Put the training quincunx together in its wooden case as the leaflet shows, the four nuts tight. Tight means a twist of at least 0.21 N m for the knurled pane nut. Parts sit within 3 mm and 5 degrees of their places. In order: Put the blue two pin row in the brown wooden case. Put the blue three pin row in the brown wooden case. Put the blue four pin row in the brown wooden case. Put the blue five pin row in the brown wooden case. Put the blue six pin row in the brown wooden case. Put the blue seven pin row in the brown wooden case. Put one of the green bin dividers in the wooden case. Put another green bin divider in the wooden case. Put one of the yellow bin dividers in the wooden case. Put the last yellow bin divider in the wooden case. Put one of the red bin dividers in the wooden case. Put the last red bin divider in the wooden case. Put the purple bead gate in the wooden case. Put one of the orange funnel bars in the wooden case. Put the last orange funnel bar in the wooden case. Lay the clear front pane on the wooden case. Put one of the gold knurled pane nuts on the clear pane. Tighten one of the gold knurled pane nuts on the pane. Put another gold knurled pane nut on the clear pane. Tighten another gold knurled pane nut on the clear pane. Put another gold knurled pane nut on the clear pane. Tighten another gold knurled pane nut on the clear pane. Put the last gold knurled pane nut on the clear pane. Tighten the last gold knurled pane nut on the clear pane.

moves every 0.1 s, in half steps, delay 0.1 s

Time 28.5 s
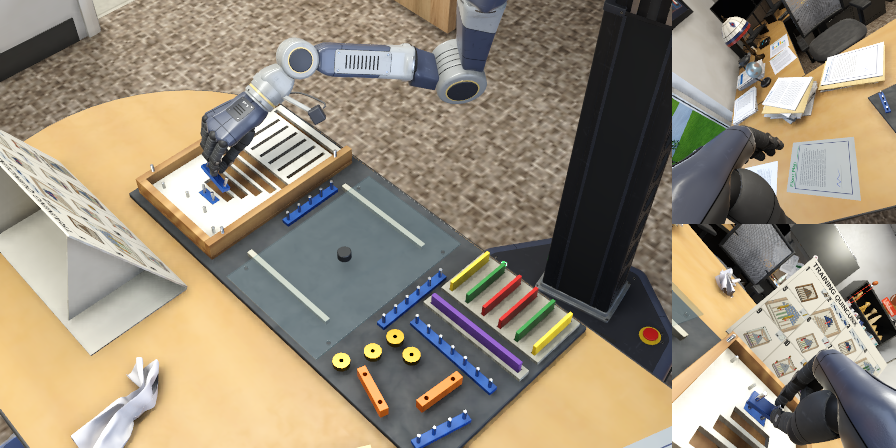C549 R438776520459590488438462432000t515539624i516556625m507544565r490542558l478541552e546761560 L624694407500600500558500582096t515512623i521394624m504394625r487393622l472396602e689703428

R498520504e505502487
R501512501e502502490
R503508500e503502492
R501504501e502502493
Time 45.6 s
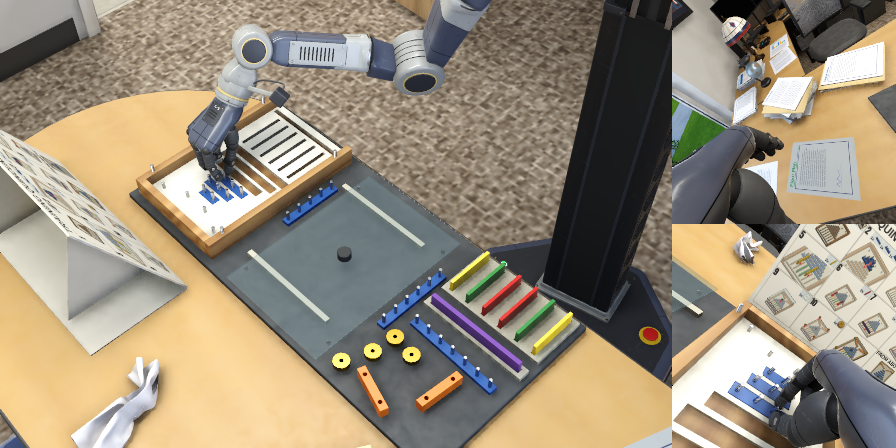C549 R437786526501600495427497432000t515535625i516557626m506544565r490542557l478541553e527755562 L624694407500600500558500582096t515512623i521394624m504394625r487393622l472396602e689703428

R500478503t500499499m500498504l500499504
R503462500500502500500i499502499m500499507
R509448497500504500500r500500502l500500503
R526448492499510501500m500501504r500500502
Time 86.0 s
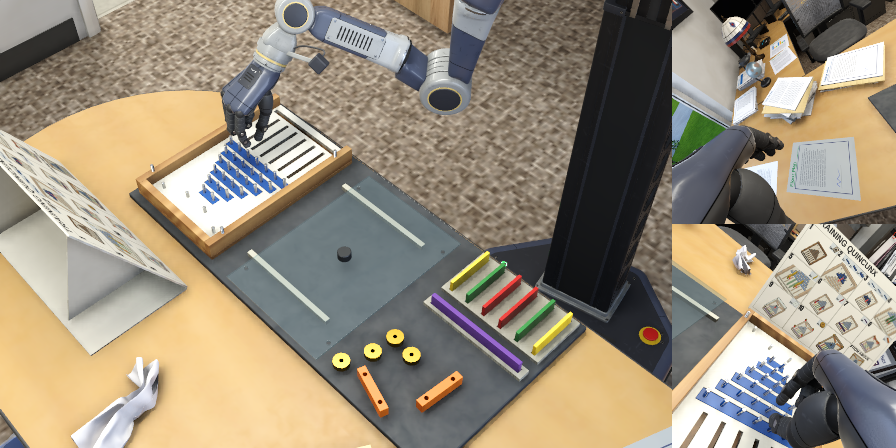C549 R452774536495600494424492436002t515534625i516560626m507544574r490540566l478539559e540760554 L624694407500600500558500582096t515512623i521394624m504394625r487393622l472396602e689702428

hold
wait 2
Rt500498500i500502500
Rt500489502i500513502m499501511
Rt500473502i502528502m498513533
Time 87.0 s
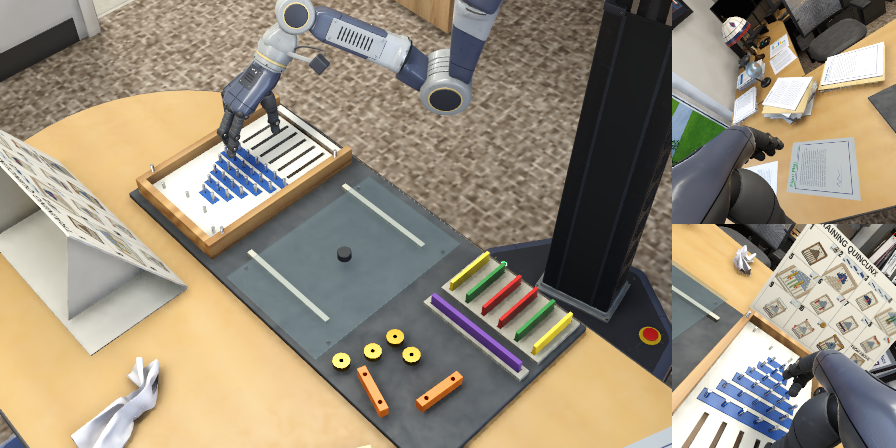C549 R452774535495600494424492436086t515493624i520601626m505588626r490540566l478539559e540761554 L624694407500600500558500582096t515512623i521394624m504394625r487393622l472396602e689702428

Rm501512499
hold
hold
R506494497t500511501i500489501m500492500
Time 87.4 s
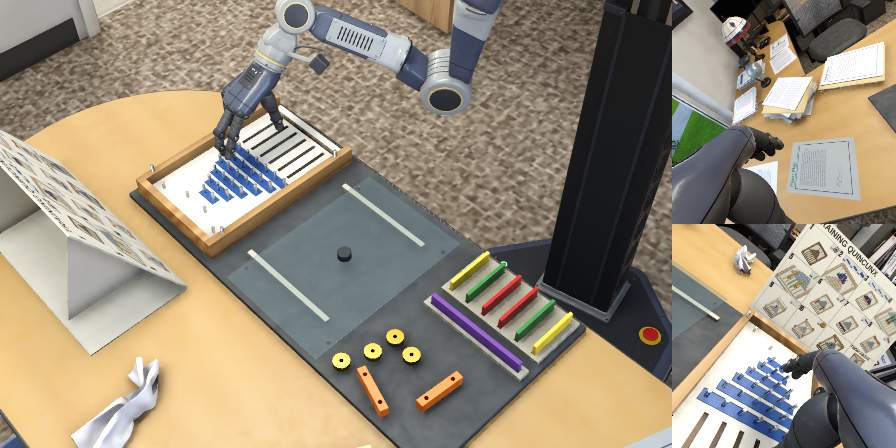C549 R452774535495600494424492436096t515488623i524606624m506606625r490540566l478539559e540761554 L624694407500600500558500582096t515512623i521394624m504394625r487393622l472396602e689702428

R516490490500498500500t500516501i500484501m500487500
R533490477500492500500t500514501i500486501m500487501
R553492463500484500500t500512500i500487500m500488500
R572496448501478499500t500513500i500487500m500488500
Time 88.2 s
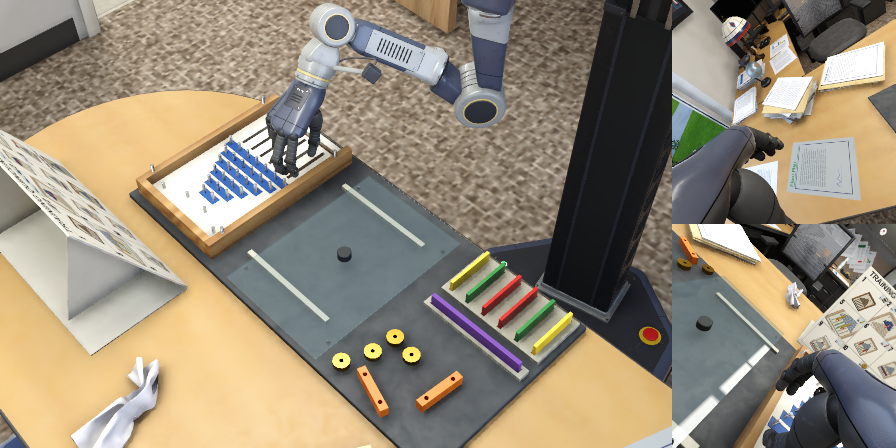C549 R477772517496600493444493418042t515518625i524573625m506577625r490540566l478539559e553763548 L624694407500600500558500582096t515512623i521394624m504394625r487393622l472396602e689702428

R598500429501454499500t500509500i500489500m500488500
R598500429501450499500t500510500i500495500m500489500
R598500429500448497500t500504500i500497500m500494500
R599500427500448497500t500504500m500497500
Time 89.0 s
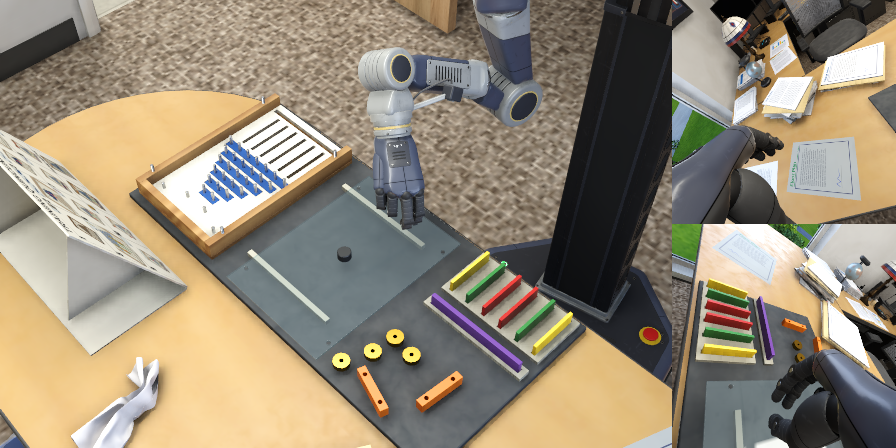C549 R522772484501600496518496402009t515534623i524559625m506559625r490540564l479539558e566762547 L625694407500600500558500582096t515512623i521394624m504394625r487393622l472396602e689702428

R595500432500454500500
R585502438500458500500m500501500
R571506447499462499500
R553510460499466499500e434498494
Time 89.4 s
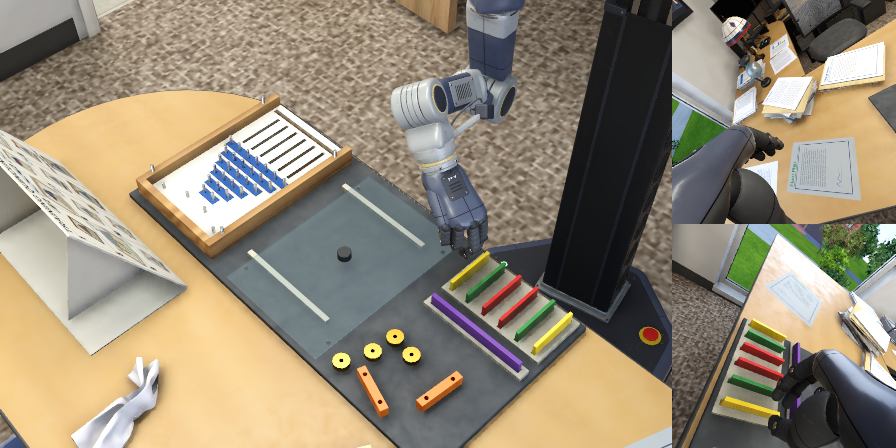C549 R542772469501600497550497413014t515532624i524561626m506561625r490540566l478539560e557763549 L624694407500600500558500582096t515512623i521394624m504394625r487393622l472396602e689702428

R537514473499472499500
R520516484499480499500
R509516492499486499500
R503510497
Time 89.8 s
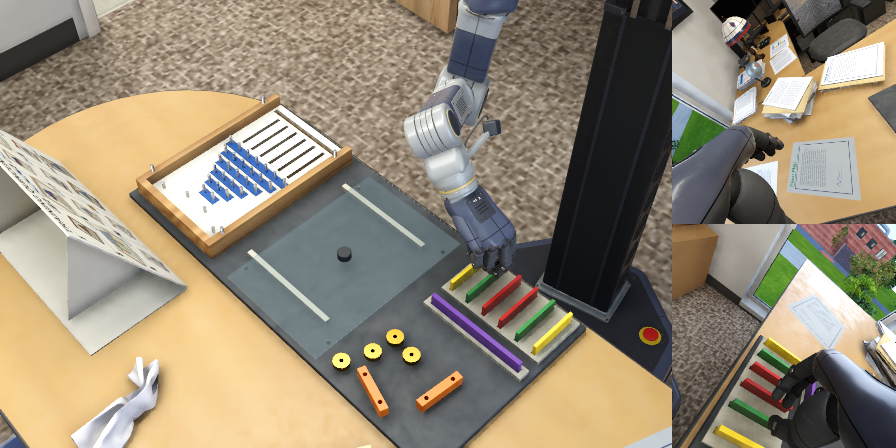C549 R549775464502600498566497425014t515532624i524561626m506561625r490540566l478539560e545762547 L624694407500600500558500582096t515512623i521394624m504394625r487393622l472396602e689702428

R500504500499498501500
hold
hold
hold
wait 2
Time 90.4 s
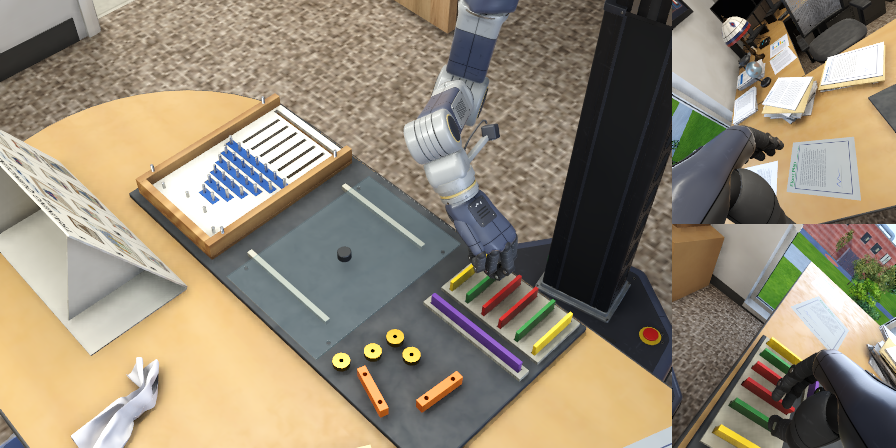C549 R550777463502600497568497426014t515532624i524561626m506561625r490540566l478539560e545762547 L625694407500600500558500582096t515512623i521394624m504394625r487393622l472396602e689702428

R498500504
hold
hold
hold
R500506503
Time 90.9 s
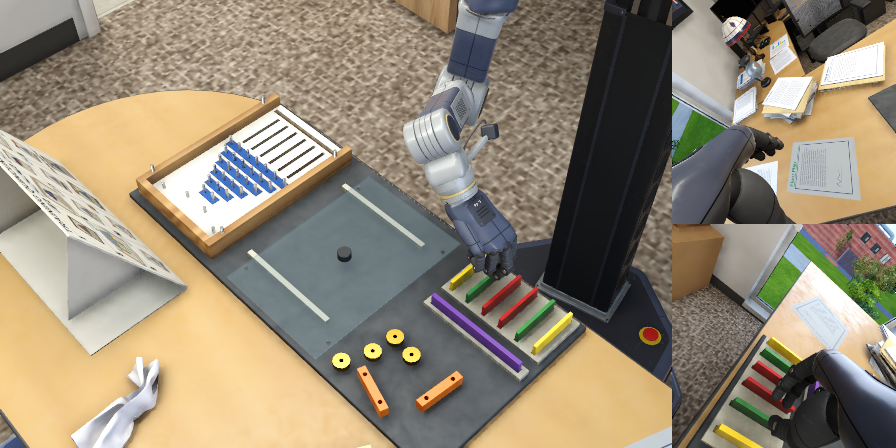C549 R549777463502600497568497426014t515532624i524561626m506561625r490540566l478539560e545762547 L624694407500600500558500582096t515512623i521394624m504394625r487393622l472396602e689702428

R500516503
R498524504
R498530504
R500530503
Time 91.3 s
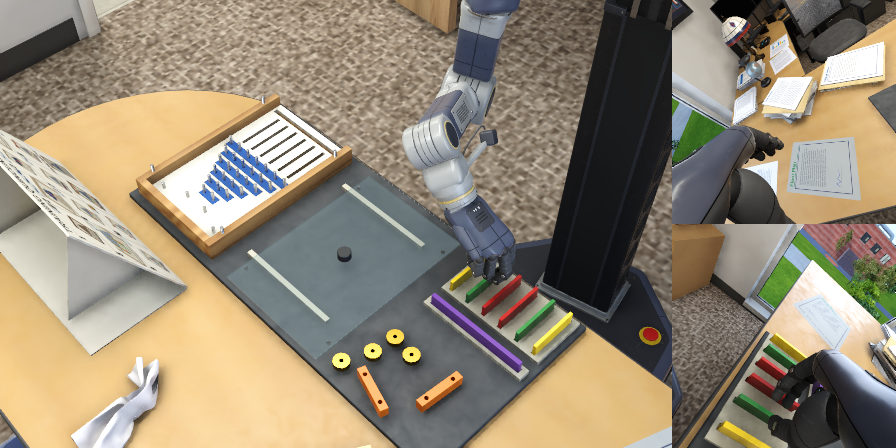C549 R549780464502600497568497426014t515532624i524561626m506561625r490540566l478539560e548762548 L624694407500600500558500582096t515512623i521394624m504394625r487393622l472396602e689702428

R500526503t500505500i500494500m500496500
R500518503t500506500m500495500
R499510501i500493500m500495500
R499506501t500505500i500493499m500495500
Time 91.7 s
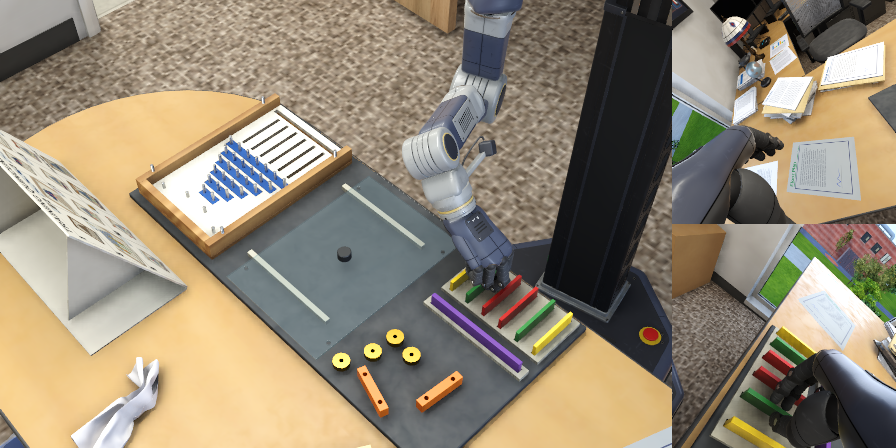C549 R549786464502600497568497426005t515537625i524556626m506557625r490540566l478539560e553763549 L625694407500600500558500582096t515512623i521394624m504394625r487393622l472396602e689702428

Rt500500499i500498499m500495500
Rt500505498i499497498m500499499
Rt501512496i498495498m499498498r500501498l500500498
R500500503t502517495i498493498m499496497r500500497l501500497
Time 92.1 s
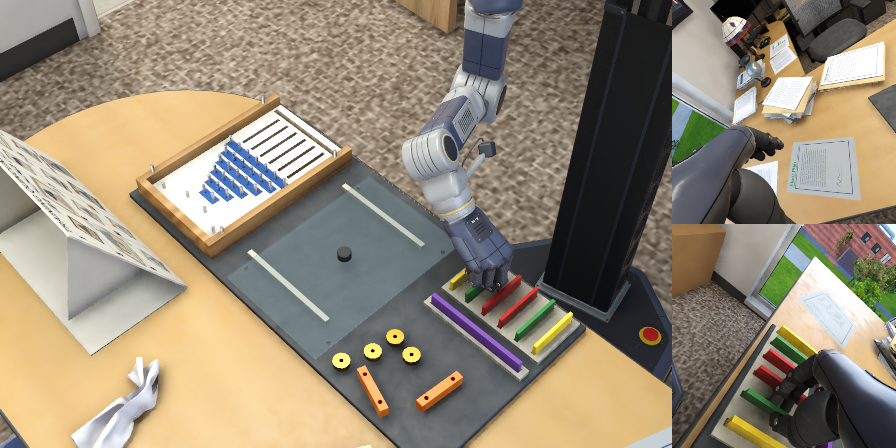C549 R549786464502600497568497426003t515536624i524554625m507555625r490540566l478539560e553763549 L625694407500600500558500582096t515512623i521394624m504394625r487393622l472396602e689702428

Rm499494497
R500498503t502514495i498491497r500500497l501501497
R500490503r500500497
R500476503l501500498
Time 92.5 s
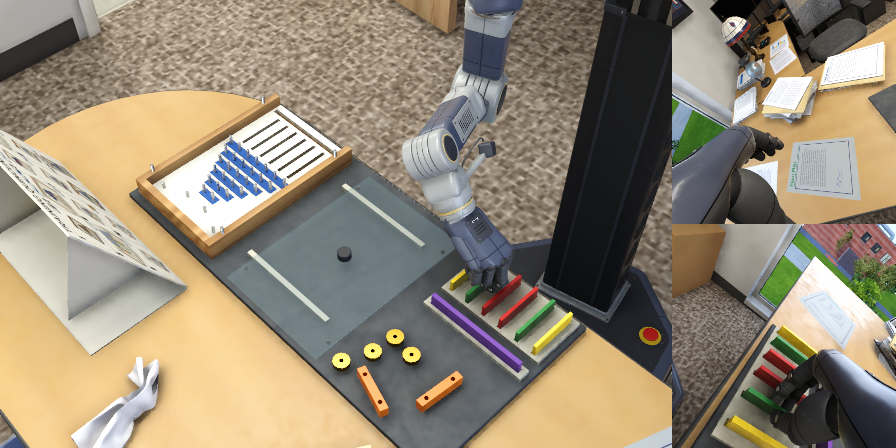C549 R549786464502600497567497426001t515539624i524555626m506555625r490540562l479540556e553763549 L624694407500600500558500582096t515512623i521394624m504394625r487393622l472396602e689702428

R500458503r500500497l500500498
R497444503
R491438508r500501497l500500498
R483442519
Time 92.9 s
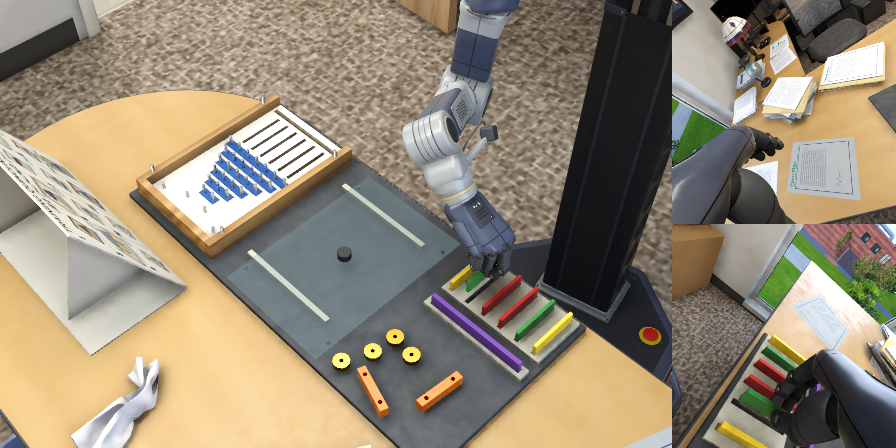C549 R549776464502600497568497426001t515539624i524554626m506555625r490540559l479540554e547762547 L624694407500600500558500582096t515512623i521394624m504394625r487393622l472396602e689702428

R468454533r500501498l500501498
R452468548
R435482565
R422492577501500499500t501514495r500501499l500501499
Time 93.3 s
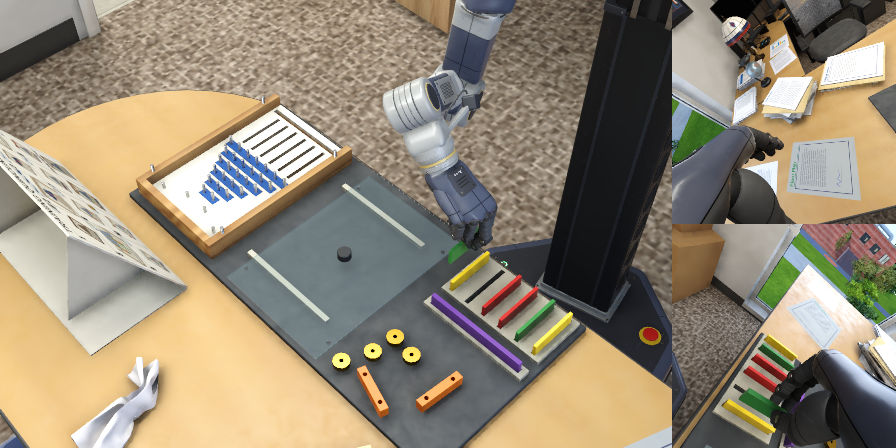C549 R540767472502600497567496426001t515539624i524554626m506555625r490541557l478541552e542762547 L624694407500600500558500582096t515512623i521394624m504394625r487393622l472396602e689702428

R417496584e501500516
R417500581e485496522
R422502574e465490539
R429502570e455484554
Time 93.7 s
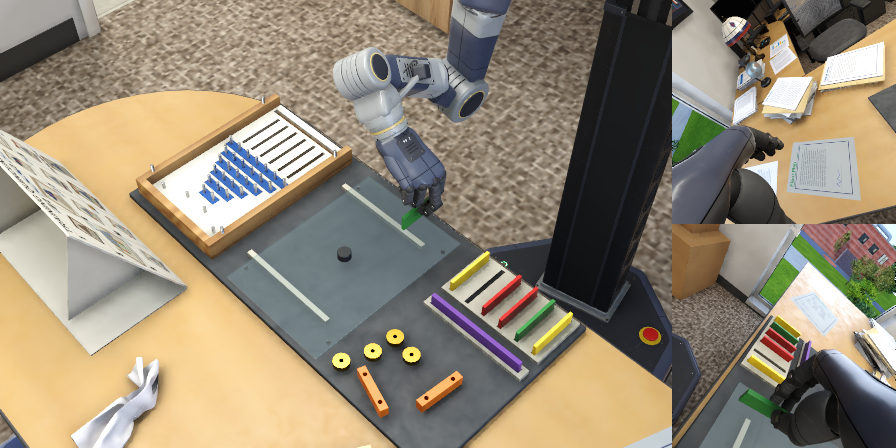C549 R522766489502600497567496426001t514539624i523554626m506555625r490542556l478542551e543762550 L624694407500600501558500582096t515512623i521394624m504394625r487393622l472396602e689703428

R430500572e455478563
R425500577e452472568
R417500584e452464571
R412500587e453458570
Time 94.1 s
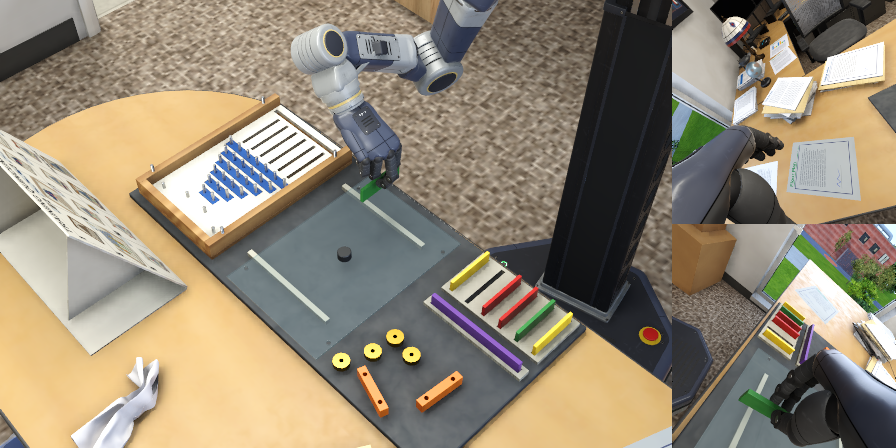C549 R506767506502600497567497426001t514539624i523554626m506555625r490542556l478542551e533757564 L624694407500600500558500582096t515512623i521394624m504394625r487393622l472396602e689703428

R410500588e455454563
R412500587e456452556
R412500587e458450548
R413500586e458446543
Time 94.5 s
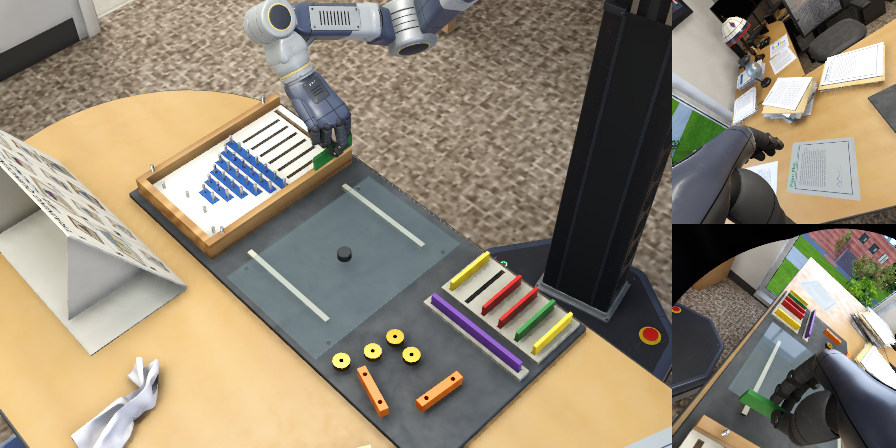C549 R486767525503600497567496426001t514539624i523554626m506555625r490542556l478542551e524747578 L624694407500600500558500582096t515512623i521394624m504394625r487393622l472396602e689703428

R417500584e457442539
R426504576e459436541
R438510562e464434537
R454516547e474454519
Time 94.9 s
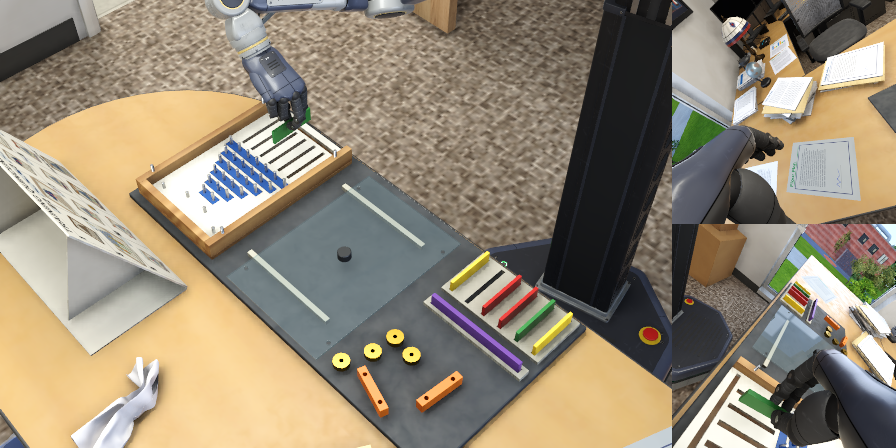C549 R468767542503600497567496426001t514539624i523554626m506555625r490542556l478542551e515734587 L624694407500600500558500582096t515512623i521394624m504394625r487393622l472396602e689703428

R470520532
R484520518
R494516508
R500510503
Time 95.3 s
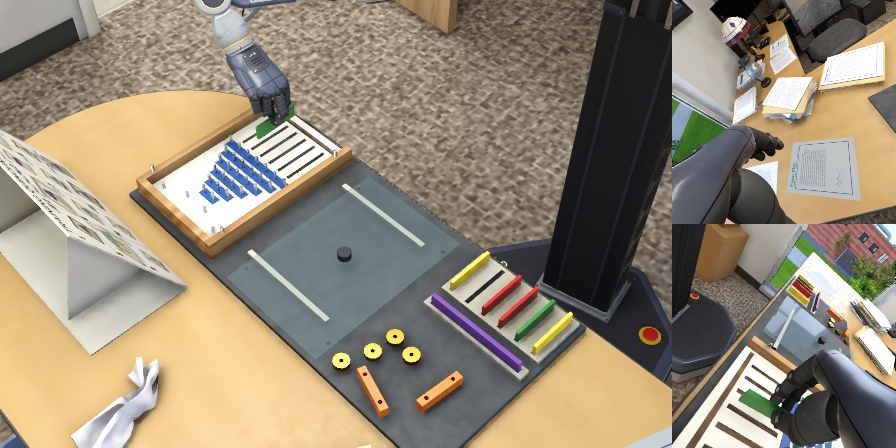C549 R461772548503600497567496426001t514539624i523554626m506555625r490542556l478542551e510728589 L624694407500600500558500582096t515512623i521394624m504394625r487393622l472396602e689702428

hold
hold
R503500500
hold
hold
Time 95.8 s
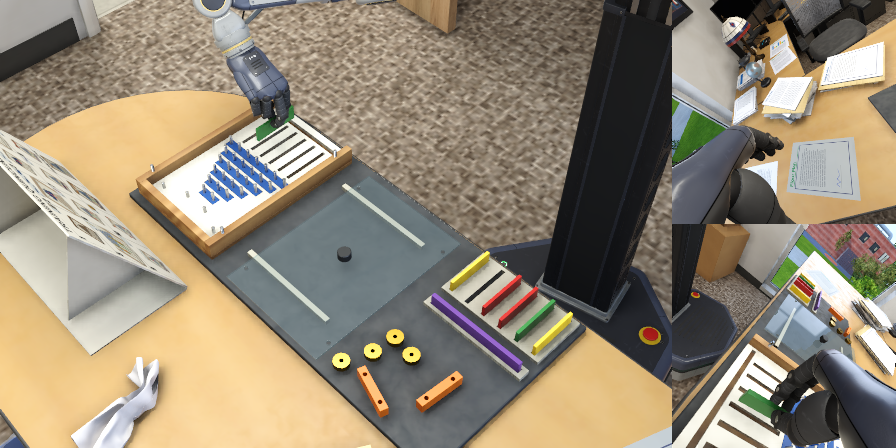C549 R461773548502600498567497426001t514539624i523554626m506555625r490542556l478542551e511728589 L624694407500600500558500582096t515512623i521394624m504394625r487393622l472396602e689702428

R503500500
hold
R503498500
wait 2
R501500501497500500500
R501500501494500497500
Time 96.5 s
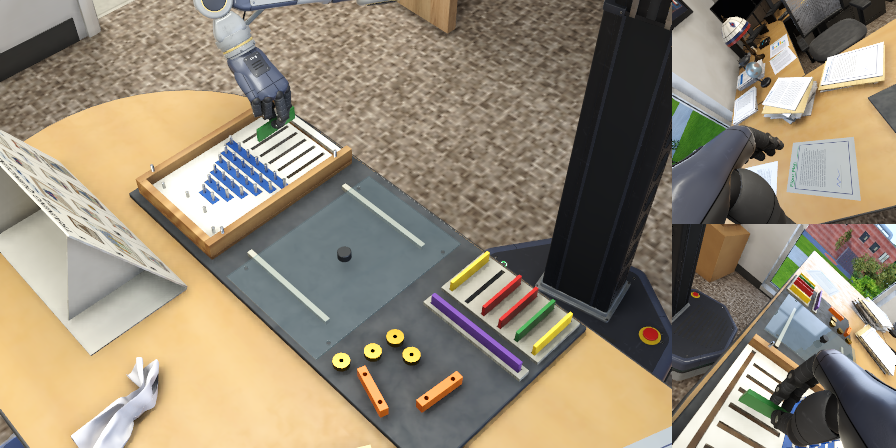C549 R462773548502600498567497426001t514539624i523554626m506555625r490542556l478542551e511729589 L624694407500600500558500582096t515512623i521394624m504394625r487393622l472396602e689702428

R500502503490500496500
R498502504486502494500
R498504507480504491500
R498506507478504491500
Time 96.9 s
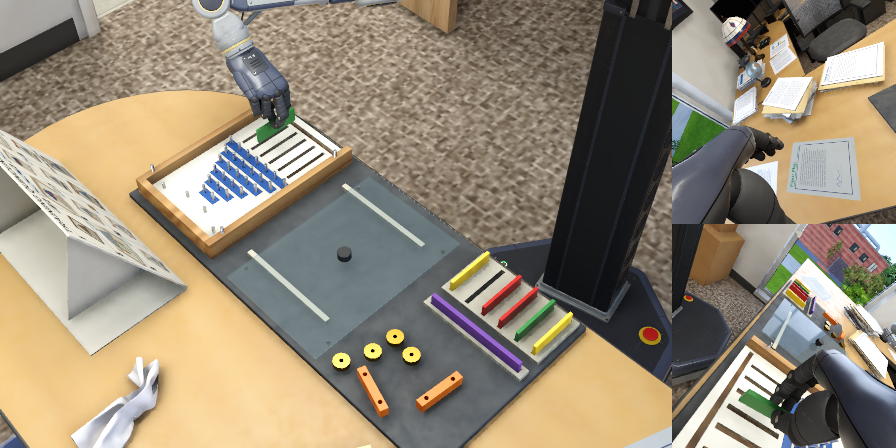C549 R462774548506599490567489426001t514539624i523554626m506555625r490542556l478542551e510729588 L624694407500600500558500582096t515512623i521394624m504394625r487393622l472396602e689702428

R500506506482502492500
R501508504486502494500
R500520503492502497500
R500530503496500498500
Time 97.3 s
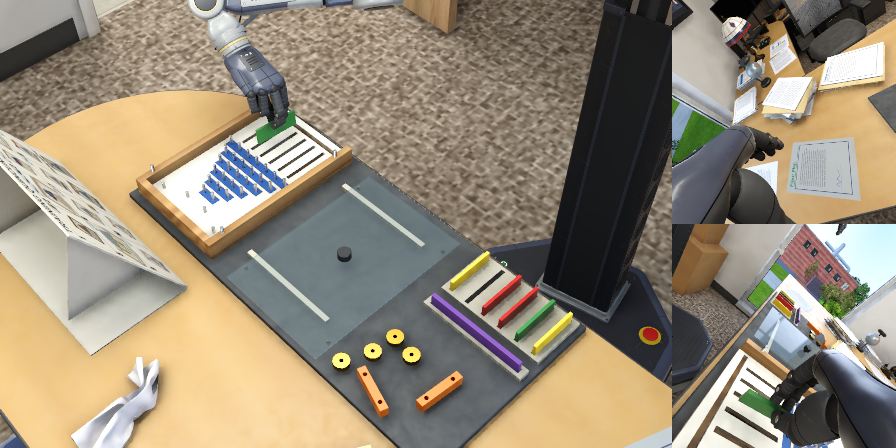C549 R461775549511596476564475427001t514539624i523554626m506555625r490542556l478542551e510730587 L624694407500600500558500582096t515512623i521394624m504394625r487393622l472396602e689702428

R501526501
R501518501
R501512501
R501508501
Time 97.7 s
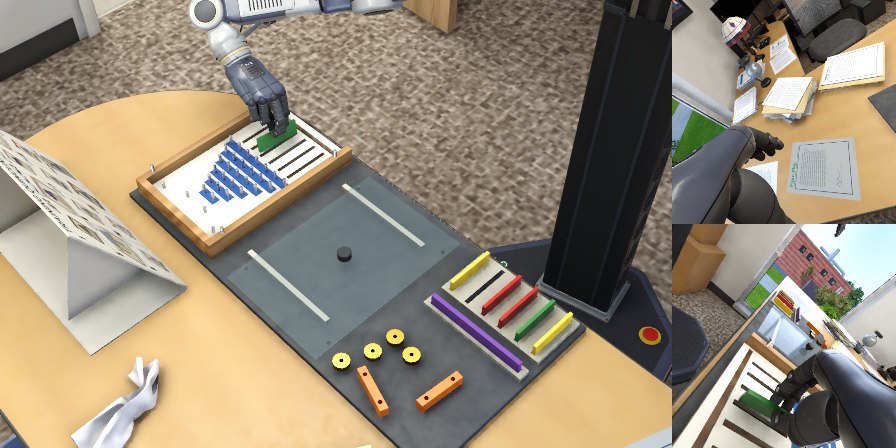C549 R461781549512596474564473428001t514539624i523554626m506555625r490542556l478542551e509731585 L624694407500600500558500582096t515512623i521394624m504394625r487393622l472396602e689702428

R500504503
hold
R500500503503500503500
R501500501506502506500
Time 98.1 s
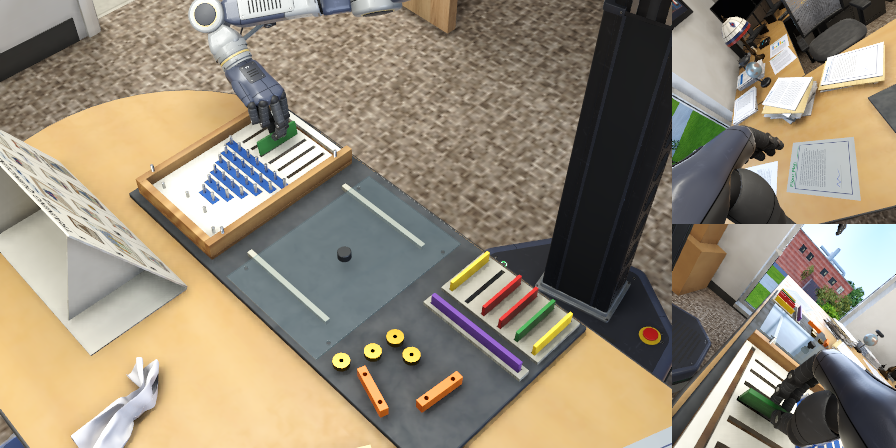C549 R461782549512596475564473428001t514539624i523554626m506555625r490542556l478542551e509731585 L624694407500600500558500582096t515512623i521394624m504394625r487393622l472396602e689702428

R504500499510502510500e518504516
R509500497517502515500
R511500495519502517500
R510500493519502515500
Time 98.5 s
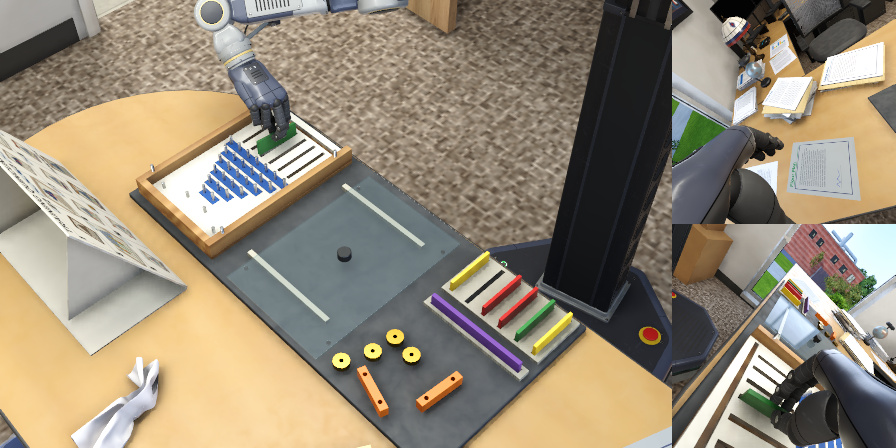C549 R461783549505598483564484425001t514539624i523554626m506555625r490542556l478542551e512732588 L624694407500600500558500582096t515512623i521394624m504394625r487393622l472396602e689702428

R507502496514502506500
R504504499506500497500
R499504501503500492500
R497506500505500487500t503513495i498491496m500493496r499501500
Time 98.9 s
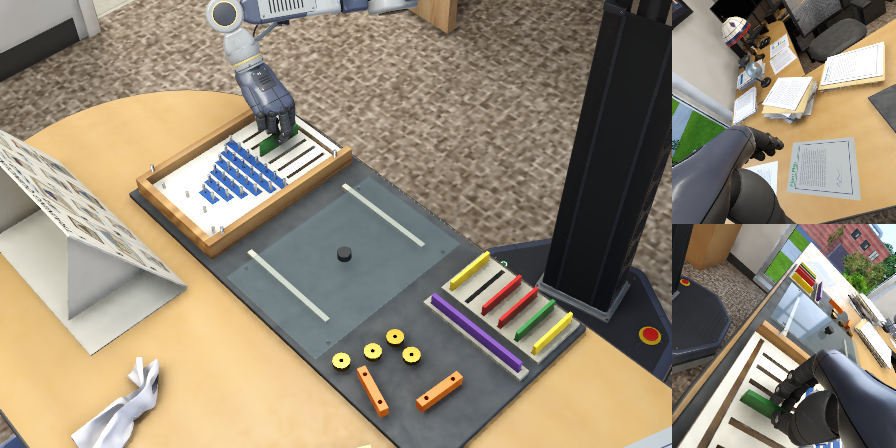C549 R462783549499600493564495423001t514539624i523554626m506555625r490542556l478542551e515733589 L624694407500600500558500582096t515512623i521394624m504394625r487393622l472396602e689702428

R497506500502500487500
R497504500499500490500
R499502501497500494500
hold
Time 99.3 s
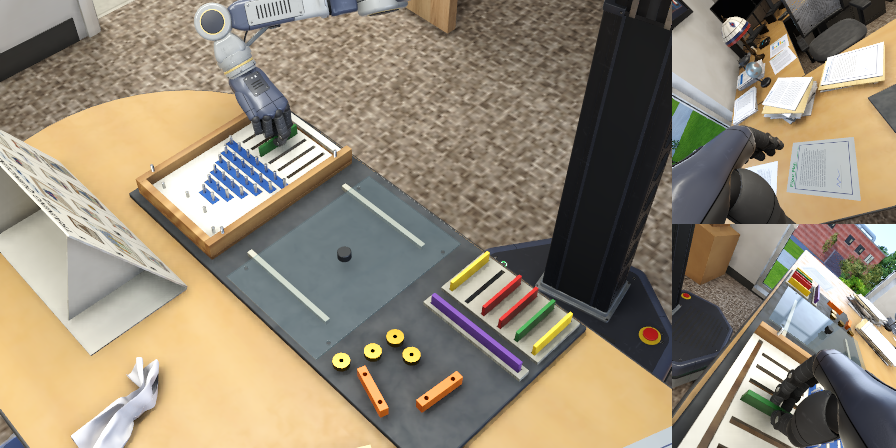C549 R462785548507600495564491423001t514538624i523553625m506555625r490543556l478542551e510731586 L624694407500600500558500582096t515512623i521394624m504394625r487393622l472396602e689702428

hold
hold
Rt501507498i499496499m500497499
R501500501t499500500i500499500m500499500
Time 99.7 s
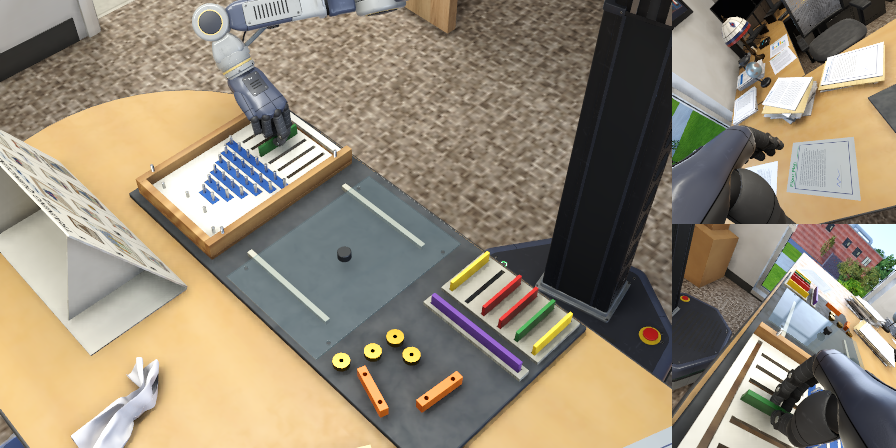C549 R462785548509599494563489423001t514538624i523554625m506555625r489543556l478542551e510731586 L624694407500600500558500582096t515512623i521394624m504394625r487393622l472396602e689703428

R501498501t500498500i500501500m500501500
Rt500497500i500503500m500503500
R501498501
R501494501i500502500
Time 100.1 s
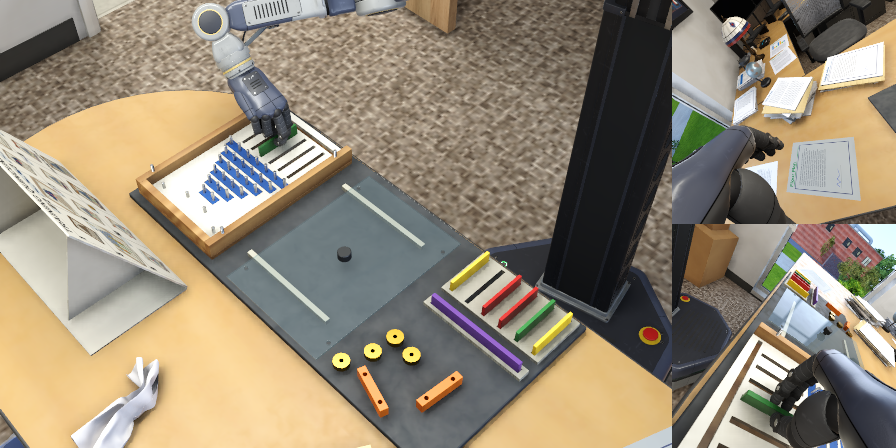C549 R462785548509599494563489423006t514535624i523556626m506557625r489543556l478542551e510731586 L624694407500600500558500582096t515512623i521394624m504394625r487393622l472396602e689703428

R503486500i500503500r500499502l500499503
R503476500t501498500i500504500m500502500r500498506
R506460494r500499505l501498506
R513450488m500502500l501499504e505492514
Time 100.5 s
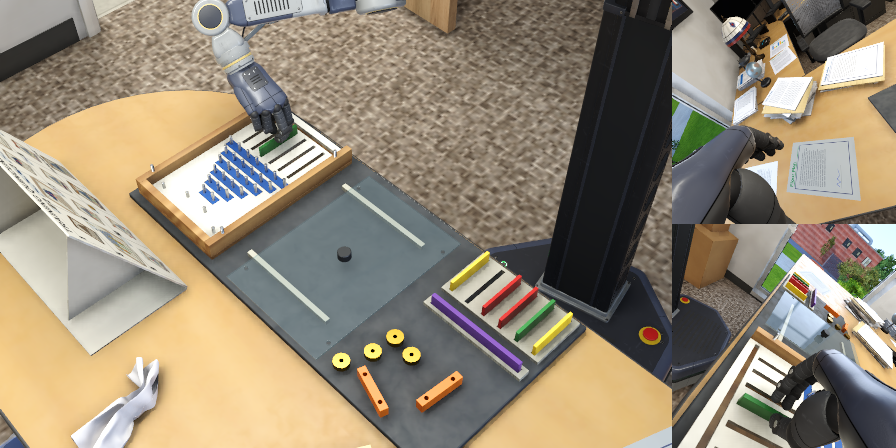C549 R462781548509599494563489423011t515534624i523560626m506559625r490541560l478541554e510731586 L624694407500600500558500582096t515512623i521394624m504394625r487393622l472396602e689702428

R529456475r500500502l500500503
R546470459r500500502l500500502
R564484439500500500500
R578492426r500500502e540540492
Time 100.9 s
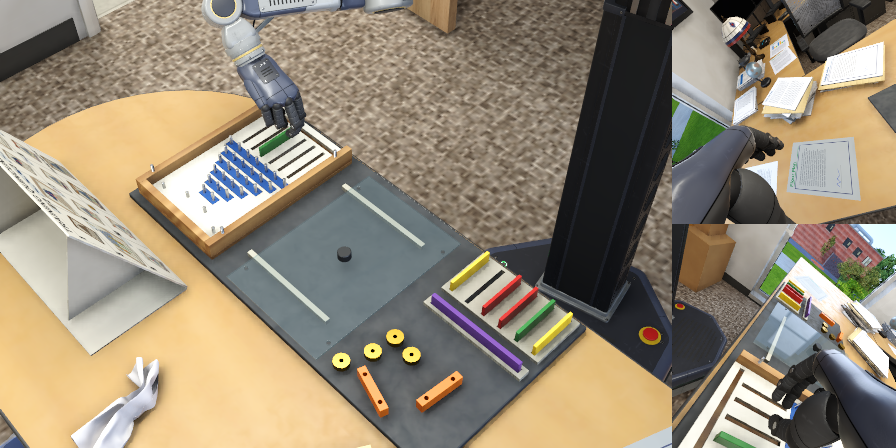C549 R470772541509599494564490423013t515533624i523561626m506560625r490541563l478540558e514732588 L624694407500600500558500582096t515512623i521394624m504394625r487393622l472396602e689702428

R585496419500498500500l501500501e540540487
R588498416500498500500e539540480
R588500413r500499501e535540475
R588498416500500503500l500500501e530538471
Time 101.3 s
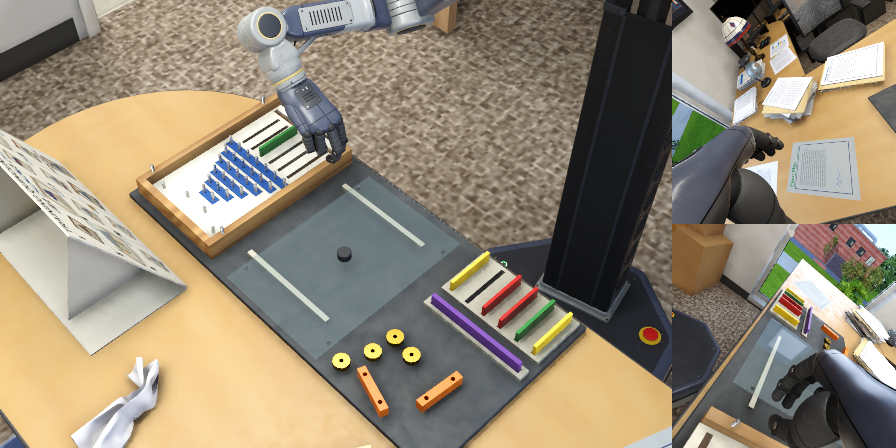C549 R488772522508600495564491424013t515533624i523561626m506560625r490541565l479540559e523741586 L624694407500600500558500582096t515512623i521394624m504394625r487393622l472396602e689702428

R588498416r500499501e528534468
R588498416500498500500e521530464
R588500416500498500500e514528462
R587500414e509524461
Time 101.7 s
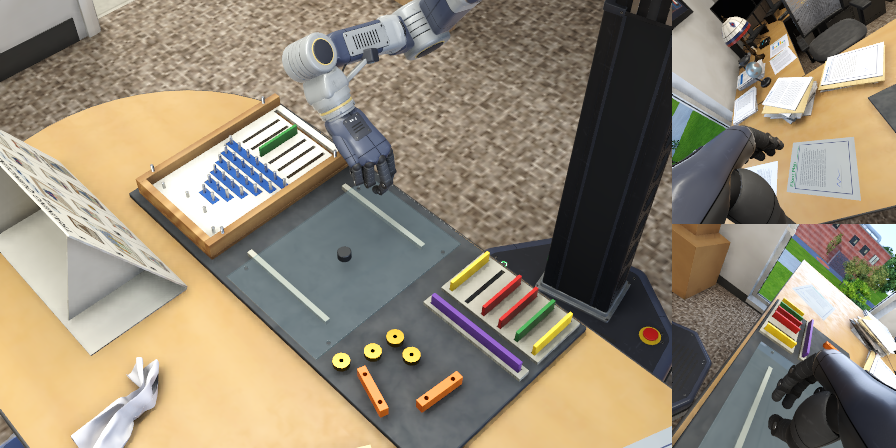C549 R508772503507600496565493425013t515533624i523561626m506560625r490540566l478539560e528749579 L624694407500600500558500582096t515512623i521394624m504394625r487393622l472396602e689702428

R588498416499498501500
R588498416500498503500
R588500416
R587500417499500501500
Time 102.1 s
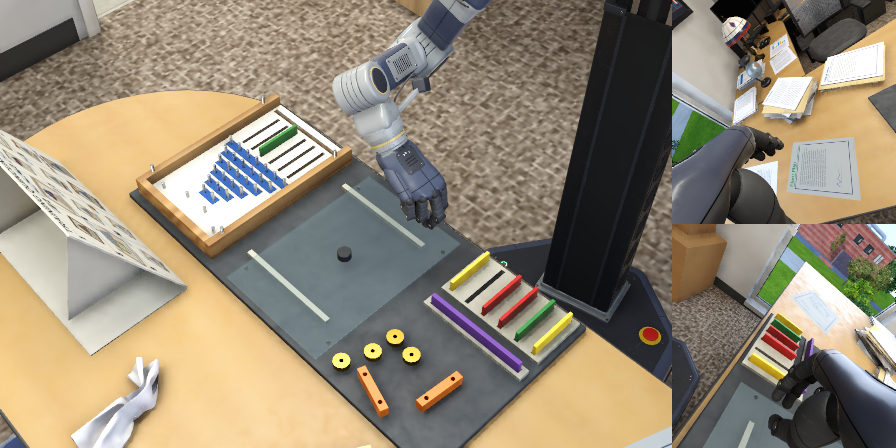C549 R525772486505600497566494425013t515533624i523561626m506560625r490540566l478539560e529754569 L624694407500600500558500582096t515512623i521394624m504394625r487393622l472396602e689702428

R586498416499498501500
R586498416499498501500
R586500416
R583502419500500503500e460486414
